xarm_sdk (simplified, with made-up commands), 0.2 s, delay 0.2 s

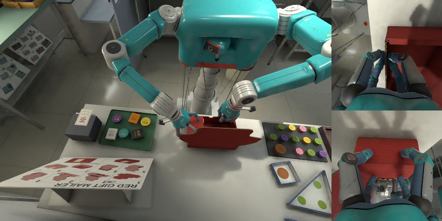R 495 -125 71, 1 57 -82, -75 54 37, 78, tips 0 -45 123, 45 0 123, 0 46 123, -46 0 124. L 423 30 51, -3 -9 -100, 67 74 -9, 0, tips 0 6 122, 7 0 123, 0 -8 122, -7 0 122. Base. Camera 815 -180 732, -52 -9 -85, -11 99 -4
right.set_servo_cartesian([495.2, -124.7, 71.5, 155.7, 25.7, -137.0])
right.set_gripper_position(526)
right.move_thumb(0.0, -45.1, 123.0)
right.move_index(45.1, 0.0, 123.2)
right.move_middle(0.0, 46.4, 123.3)
right.move_ring(-45.8, 0.0, 123.5)
left.set_servo_cartesian([422.8, 29.6, 50.8, -175.0, 2.1, 138.1])
left.set_gripper_position(2)
left.move_thumb(0.0, 5.7, 121.8)
left.move_index(7.5, 0.0, 122.6)
left.move_middle(0.0, -8.0, 122.1)
left.move_ring(-7.0, 0.0, 122.0)
base.move(0.0, 0.0, 0.0)

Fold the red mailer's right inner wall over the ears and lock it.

right.set_servo_cartesian([493.6, -120.8, 65.2, 163.6, 19.4, -134.4])
right.set_gripper_position(357)
right.move_thumb(0.0, -38.4, 123.3)
right.move_index(36.9, 0.0, 123.4)
right.move_middle(0.0, 30.3, 123.6)
right.move_ring(-32.4, 0.0, 123.7)
left.set_servo_cartesian([421.5, 29.3, 45.4, -174.8, 1.7, 137.9])
left.set_gripper_position(0)
left.move_thumb(0.0, -20.3, 100.8)
left.move_index(-30.5, 1.0, 83.6)
left.move_middle(-1.0, 29.0, 85.1)
left.move_ring(31.0, 1.0, 79.0)
